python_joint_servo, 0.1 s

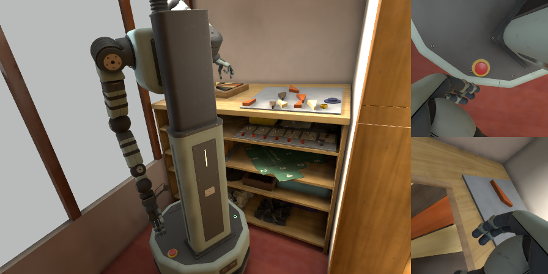R joints 131 -7 -41 118 3 -31 99, 321 -475 913, -1 -1 -100, -63 -78 1, 47, tips 13 9 105, 20 69 106, 5 69 105, -9 34 55. L joints 25 3 6 56 4 0 -5, -79 202 418, -92 0 -39, -39 -1 92, 81, tips 13 10 103, 18 -89 104, 3 -90 105, -11 -90 102. Torso joints 691. Base. Camera -821 359 1144, 80 -45 -40, -53 -84 -10
right.servo_j([2.284, -0.125, -0.721, 2.064, 0.052, -0.545, 1.734])
right.gripper.move(0.047)
right.move_thumb(0.013, 0.009, 0.105)
right.move_index(0.020, 0.069, 0.106)
right.move_middle(0.005, 0.069, 0.105)
right.move_ring(-0.009, 0.034, 0.055)
left.servo_j([0.436, 0.047, 0.103, 0.969, 0.061, 0.007, -0.092])
left.gripper.move(0.081)
left.move_thumb(0.013, 0.010, 0.103)
left.move_index(0.018, -0.089, 0.104)
left.move_middle(0.003, -0.090, 0.105)
left.move_ring(-0.011, -0.090, 0.102)
torso.move(0.691)
base.move(0.000, 0.000, 0.000)

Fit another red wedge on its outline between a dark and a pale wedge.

right.servo_j([2.273, -0.023, -0.867, 2.117, 0.020, -0.412, 1.603])
right.move_thumb(0.013, 0.010, 0.105)
right.move_ring(-0.009, 0.034, 0.056)
